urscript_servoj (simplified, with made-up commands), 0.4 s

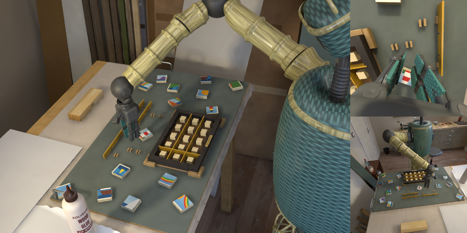R joints 116 23 49 94 -65 -61 -9, 786 -66 1005, -1 0 -100, 90 -44 -1, 22. Torso joints 716. Base. Camera 86 961 2073, 34 -70 -63, -92 -38 -8
servoj([2.0238, 0.4018, 0.8578, 1.6429, -1.1264, -1.0709, -0.1486])
rq_move(205)
set_torso([0.716])
set_base([0.000, 0.000, 0.0000])

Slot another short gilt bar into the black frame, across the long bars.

servoj([1.9188, 0.3586, 0.9394, 1.4065, -1.1294, -1.1589, -0.6936])
set_torso([0.717])
set_base([0.000, 0.000, 0.0002])
